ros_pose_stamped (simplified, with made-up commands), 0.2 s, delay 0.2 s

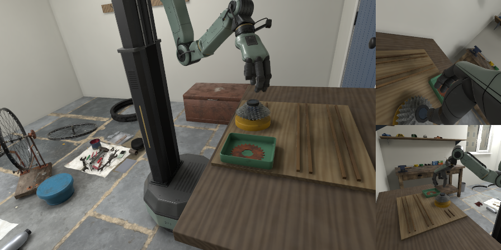R 508 -281 1025, 0 0 -100, 45 -89 0, 52, tips 20 20 149, 31 92 150, 8 92 150, -13 49 80. Base. Camera 598 -1046 1298, -38 79 -48, 92 37 -12
pose: {position: {x: 0.5083, y: -0.2806, z: 1.0253}, orientation: {x: -0.972, y: -0.233, z: 0.001, w: 0.001}}
gripper: {position: 0.0524}
thumb: {thumb_x: 0.0198, thumb_y: 0.0204, thumb_z: 0.1487}
index: {index_x: 0.0309, index_y: 0.0918, index_z: 0.1498}
middle: {middle_x: 0.0079, middle_y: 0.0921, middle_z: 0.1495}
ring: {ring_x: -0.0134, ring_y: 0.0485, ring_z: 0.0799}
base: {forward: 0.0000, left: 0.0000, turn_left: 0.000}

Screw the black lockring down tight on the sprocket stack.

pose: {position: {x: 0.5201, y: -0.2987, z: 1.0449}, orientation: {x: -0.910, y: -0.415, z: -0.001, w: -0.002}}
gripper: {position: 0.0529}
thumb: {thumb_x: 0.0197, thumb_y: 0.0205, thumb_z: 0.1487}
index: {index_x: 0.0305, index_y: 0.0926, index_z: 0.1500}
middle: {middle_x: 0.0081, middle_y: 0.0919, middle_z: 0.1497}
ring: {ring_x: -0.0134, ring_y: 0.0485, ring_z: 0.0800}
